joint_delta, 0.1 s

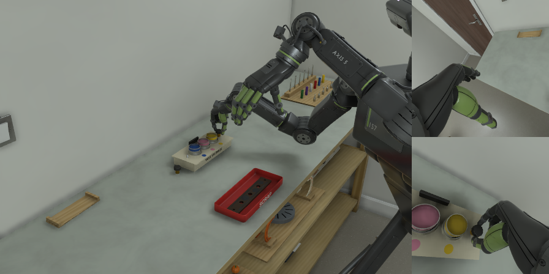R joints 10 32 33 96 -1 -92 35, 375 -622 70, -1 -1 -100, 34 -94 0, 15, tips 15 26 124, 16 68 125, 7 45 63, -9 41 57, -22 42 51. L joints 114 18 -75 81 76 -99 60, 531 44 452, 0 0 -100, -100 0 0, 96, tips 15 12 123, 21 -106 124, 4 -106 125, -13 -107 122, -28 -104 102. Torso joints 449. Base. Camera 965 909 885, -29 -84 -46, -95 33 0

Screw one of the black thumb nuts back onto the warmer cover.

R427543554499719591268501t500499500i499500500m500499505r500499503l500499504 L499499499496499502497500 B500500500
